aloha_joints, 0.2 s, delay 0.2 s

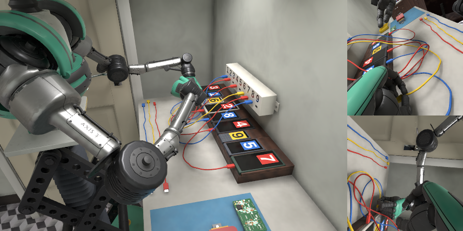R joints 44 35 -62 103 98 -37 -109, 445 79 1009, 59 57 -57, -60 78 15, 11, tips 15 28 125, 15 65 125, 6 44 74, -10 40 66, -22 39 59. L joints 35 24 -14 62 69 -95 -83, 488 222 880, -10 -9 -99, -4 100 -9, 0, tips 18 -38 106, 20 -53 108, 7 -44 68, -10 -41 61, -21 -40 55. Torso joints 363. Base. Camera 209 -687 1418, 18 83 -52, 97 -25 -6
[0.606, 0.411, -0.238, 1.079, 1.211, -1.656, -1.452, 0.00, 0.018, -0.038, 0.106, 0.020, -0.053, 0.108, 0.007, -0.044, 0.068, -0.010, -0.041, 0.061, -0.021, -0.040, 0.055, 0.767, 0.617, -1.079, 1.794, 1.703, -0.646, -1.895, 0.12, 0.015, 0.028, 0.125, 0.015, 0.065, 0.125, 0.006, 0.044, 0.074, -0.010, 0.040, 0.066, -0.022, 0.039, 0.059, 0.363, 0.000, 0.000, 0.000]

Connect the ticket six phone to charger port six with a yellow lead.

[0.590, 0.412, -0.207, 1.081, 1.252, -1.647, -1.528, 0.00, 0.018, -0.042, 0.104, 0.020, -0.049, 0.106, 0.007, -0.044, 0.068, -0.010, -0.041, 0.061, -0.021, -0.041, 0.054, 0.767, 0.617, -1.079, 1.794, 1.703, -0.646, -1.894, 0.12, 0.015, 0.028, 0.124, 0.015, 0.066, 0.125, 0.006, 0.043, 0.073, -0.010, 0.040, 0.066, -0.021, 0.039, 0.059, 0.363, 0.000, 0.000, 0.000]
